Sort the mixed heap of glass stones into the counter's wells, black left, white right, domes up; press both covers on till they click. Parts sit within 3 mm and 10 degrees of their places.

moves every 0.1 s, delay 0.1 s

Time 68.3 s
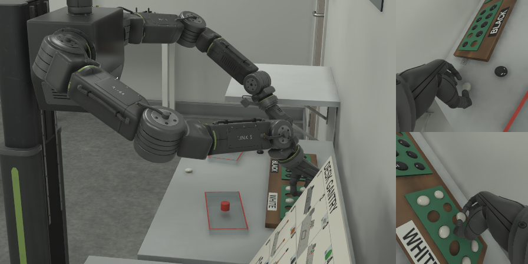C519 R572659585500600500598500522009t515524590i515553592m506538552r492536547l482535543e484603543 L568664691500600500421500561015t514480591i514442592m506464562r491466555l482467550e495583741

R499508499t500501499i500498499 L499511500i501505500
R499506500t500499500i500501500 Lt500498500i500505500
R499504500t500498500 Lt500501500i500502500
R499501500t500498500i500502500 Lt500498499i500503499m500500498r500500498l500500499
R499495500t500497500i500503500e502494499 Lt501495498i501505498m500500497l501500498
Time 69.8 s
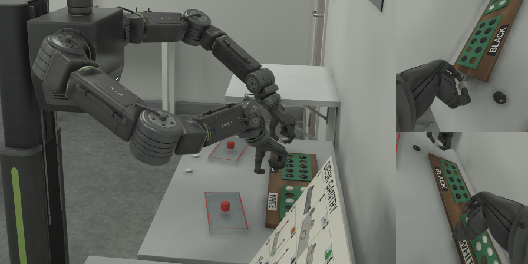C519 R550653612501600499584500554017t513519591i514560592m506537562r492533555l482532549e483604541 L569657677500600500421500561009t514476591i515447592m506463555r492465549l482466544e499580737

R454499554501482501500 L502487437m500500501e525497464
R454500553500482501500 L502491437r500500501e524501461
R454500553500482501500 L502496437i500503499e522504459
R455500553500482500500 L502498437e522505454
R455499553501482500500 L502499438
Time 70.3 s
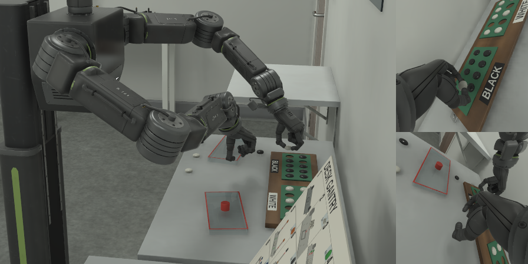C519 R531654636501600499567500574017t513519591i514560592m506537562r492534555l482533550e486606548 L571653651500600500421500561009t514476591i515447592m506463556r492465550l482466545e509579721

R454499553501482500500 L502499438i501504498
R454500554501482501500 L502499438t501497498i501505498m500500499r500500499
R454504553500482501500 L502499438t501496498m500499498r500499498l500500499
R457509551500482500500 L503499438t501495498i501506498e508507443
R464513542500483500500 L503499438i501506497m500499498r500499498l500499499e505508440
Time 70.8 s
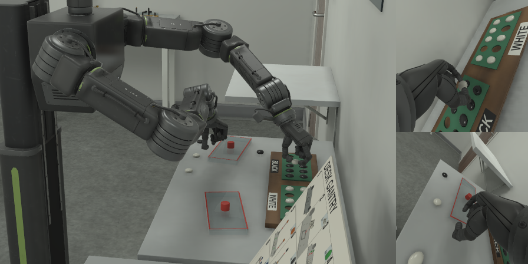C519 R512654659500600499545500589017t513519591i514560592m506537562r492534555l482533550e490610562 L572653624500600500421499561009t515476591i515447592m506463555r492465549l482466544e516582700

R473514531501486500500 L502500437t500494498i501507497l500499499e500509438
R484512517501491500500 L502503437e495512434
R492508508 L502506441t500494497m500500499e490517434
L501507457e488517451
L500507477e491515471
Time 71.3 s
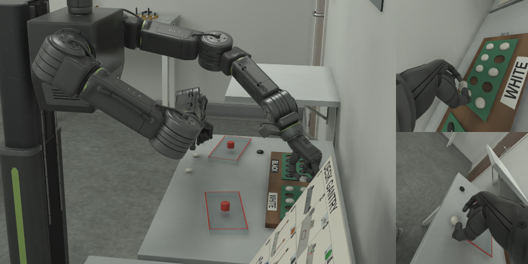C519 R503660669500600500531500595017t513519591i514560592m506537562r492534555l482533550e491613573 L573655597499600500421499561009t515476591i515448592m506462553r492464547l482465543e516586674

R499500500500500500500 L500506493e495512488
L500505500e497510495
L499503501
hold
hold
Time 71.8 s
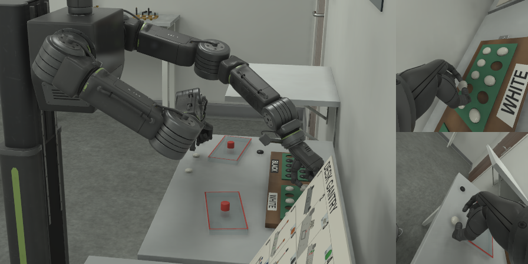C519 R503660669500600500531500595017t513519591i514560592m506537562r492534555l482533550e491614573 L573657594500600500421500561009t515476591i515448592m506462553r492464547l482465543e513591667

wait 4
L499499501
hold
hold
R500510500 L498504501
R501520500t501503500i501497500 L498508501
R501523500t501505500i501495500 L498511501e496513496
R501519500i501495500 L498510500t500496498i501505498e495514496
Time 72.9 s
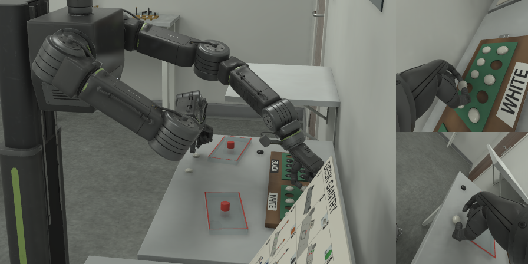C519 R504663669500600500531500595016t514519591i514559592m506537562r492534555l482533550e490615573 L574658594500600500421500561009t515476591i515448592m506462553r492464547l482465543e513592667

R500511500i500495500 L498509500t500499499i500502499e495513496
R499505500t500502500i500495500 L498506500t500501500i500499500e496510496
Rt500498500i500499500 L499504501t500502500i500499500
Rt500501499i500497499m500500499r500500499l500500499 L499501501t500502500i500498500
Rt501504498i501495498m500500497r500500497l500500498 L499494501t500503500i500497500
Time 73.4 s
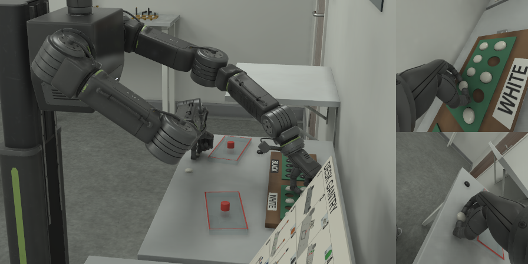C519 R504667670500600500531500595010t514523590i515554591m506537562r492534555l482533550e489617573 L573662594500600500421500561011t515477591i515446592m506462553r492464547l482465543e511596666

R499501499l501500498 L498487503500501500500t499504500i499494500m500500501r500501501l500501501
R499496499t501506499i501494499m500500497l501500498 L495477515500508500500t499502500m500501505r500501504
R499490500t500505499m500500497r500500498l501501498 L491472529500515500500r500501503l501502503
R500483500i501493498r500500498l500500498 L488477545500521500500m500500505r500502503l501501505
R503477497500502500500t500506497i501493497m500500497r500500498l500500498e507487495 L485487555500523500500m500500505r500502503
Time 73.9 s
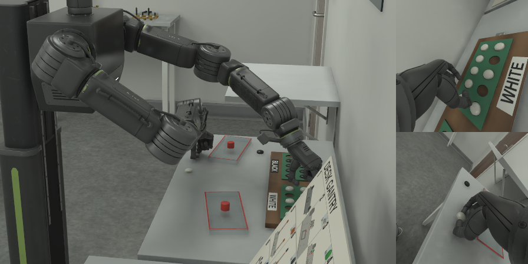C519 R504666669500600500531500595009t515524590i515553591m506537558r492533552l483533547e489616573 L572656598500600500426500567017t514481591i514440592m506463557r492465550l482466545e514593674

R515476481499508500500 L483495559499524500500l500500503
R528477464500514500500t500506497m500500498r500500498l500501498 L483498561500524501500m499501503
R538480452500518500500m500500498 L483499561500524501500r500500502l500500501
R541482447500519500500 L483499560500524501500
R542486447500519500500m500501498r499501499l500501499 L482499560500524501500
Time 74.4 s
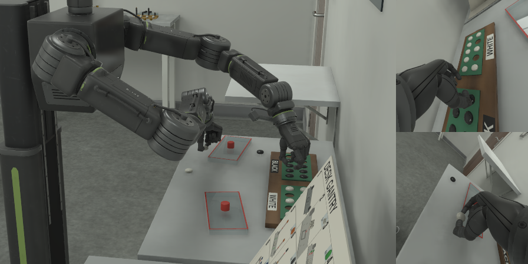C519 R512657660500600500543500590008t515524590i515553591m506537554r492533549l482534544e490611565 L567653622501600500453500588016t514481591i514440592m505464562r492467554l482467549e514593702

R542491447500520500500 L482499561500524501500r500499501
R543495447500520500500 L482500561500524501500
R543497446499520500500e492490472 L483500561500524501500
R543499446499520500500r500501499e493490476 L483500561500524500500
R542499447499520499500e493491479 L483501561500524500500
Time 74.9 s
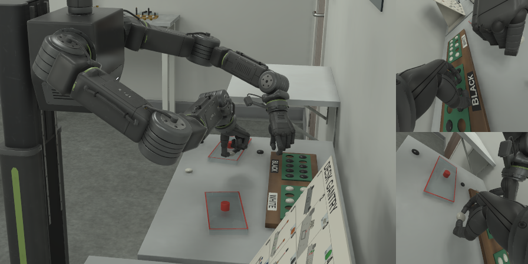C519 R530653637500600500567500574009t515524590i515553591m506538552r491534548l482535543e486607550 L560653648501600500485500599016t514481591i514440592m505464562r492466555l482467550e506595722

R542499447500520499500 L483504561500524501500
R542499447500520499500 L484509559500524501500e487498518
R542499447500520500500 L486513549500522501500e493498510
R542500447500520500500 L490514536500519501500
R543503446499520500500 L494512520500512500500
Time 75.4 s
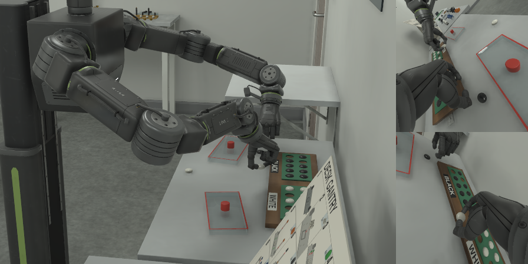C519 R549653614500600500586500551009t515524590i515553591m506538552r491535547l482535543e483604542 L554656673501600500520500598016t514481591i514440592m505464562r492466555l482467550e499595732

R540506449499520499500 L496508509
R528508464499518499500 L498504502501502500500
R515507480500515499500
R505506494500510499500
R500505498 L499500500500500500500
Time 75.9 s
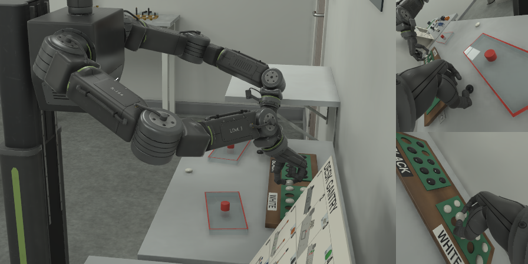C519 R564656596500600500597500526009t515524591i515552591m506538552r491535547l482535543e483604541 L553660679500600500530500595016t514481591i514440592m505464562r492466555l482467550e499596732

hold
hold
R499500500
hold
hold
hold
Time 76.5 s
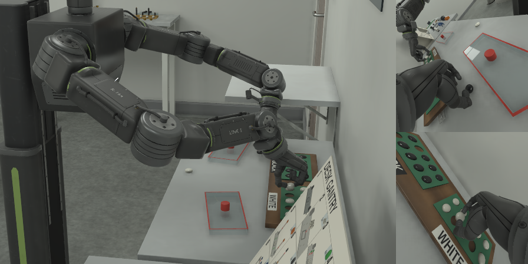C519 R564657595500600500598500521009t515524591i515552591m506538552r491535547l482535543e483605542 L553660679500600500530500595016t514481591i514440592m505464562r492466555l482467550e499596732

hold
hold
L499499499
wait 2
R499504498 L499510500
R499508497 L500521500t500497500i500503500
R499511497 L500524500t501495500i501505500
R499510499t500505498i501495498r500501500 L500520499i501505500
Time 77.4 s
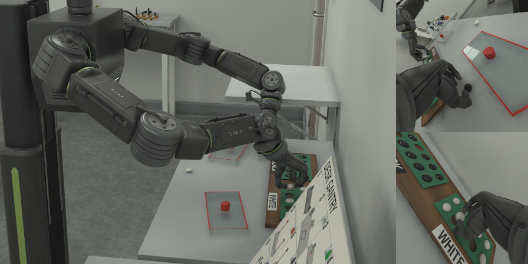C519 R564658595500600500598500521009t515524591i515552591m506538552r491535547l482535543e483605542 L553663679500600500530500595016t514480591i514441592m505464562r492466555l482467550e499597731

R499508499t500502499i500498499 L499511500t500497500i500505500
R499506500t500499500i500501500r500499500 Li500505500
R499504500t500498500r500499500 Lt500502500i500501500
Rt500498500i500502500 Lt500499499i500503499m500500499r500500499l500500499
R499495500t500497500i500503500 Lt501496498i501505498m501500497r500500497l500500498
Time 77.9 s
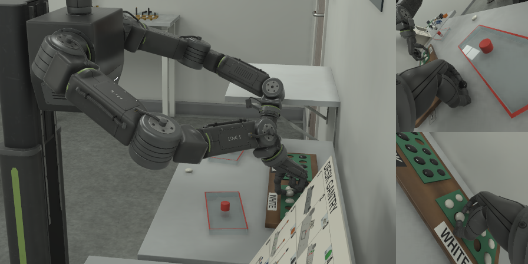C519 R564662595500600500598500521010t514523591i515553591m506538552r492535548l482535543e482607543 L553667678500600500530500595009t514477590i515446591m505464562r492466555l482467550e499600729

R499488500t499497500i499506500m500499504r500500502l500498502 L499502501l501500498
R498485501m500499505r500499505l500499504 L499497500t501495499i501506499m500500497l501500498
R495485503500498500500m500500506 L499492500m500500497r500500498l501500498
R483483512500492500500m499500505l500500502e498491491 L499489500t500495499r500500498
R468481521500486500500m499500505r500500502l500500501e495491487 L501486498500498500500
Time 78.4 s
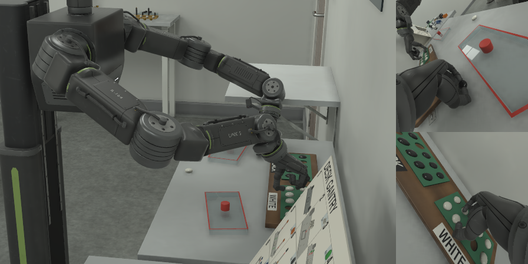C519 R563658595500600500598500522016t514519591i514559591m506537557r492534552l482533546e482606542 L553667679500600500530500595008t515476590i515447591m505464558r492466552l483467547e499599730

R457485528500482500500l500500501e493494487 L507481492500491500500t500494498i501506498m500500497r500500498l500500498
R452492531500481500500r500500502l500500501e493499490 L514477485500485500500
R451497533500480501500r500500502l500500501 L520479479500480500500
R451500533500480501500l500500501 L521486477500478500500i501506497m500499499r500499498l500499499
R451500533500479501500r500500501l501500501 L522490477500477500500
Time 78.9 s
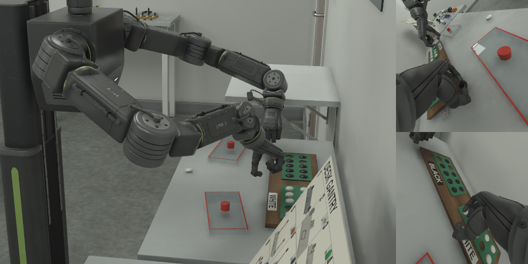C519 R548653606501600500590499544017t513519591i514560591m505537562r492534554l482533548e479604537 L557659675500600500516500599008t515476591i515447592m505464554r492466550l482467545e500596730

R451500532500480501500l501499502 L522491477500478499500e509494489
R451500532500480501500l500500501 L522491477500478499500m500499499r499499499l500499499
R451500532501480501500l500500501 L522491477500478499500
R451500532501479500500 L522491477500477499500
R452501532501479500500e504503508 L522491477500477499500
